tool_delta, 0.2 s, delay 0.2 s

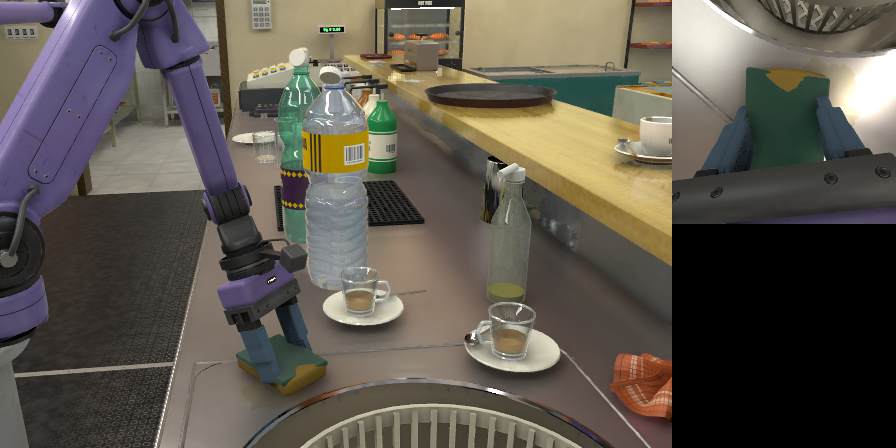R -72 428 719, 32 93 -20, -52 -1 -85, 58. Camera 448, -1 32 95, 100 2 0

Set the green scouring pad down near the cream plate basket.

R507454502501500500499
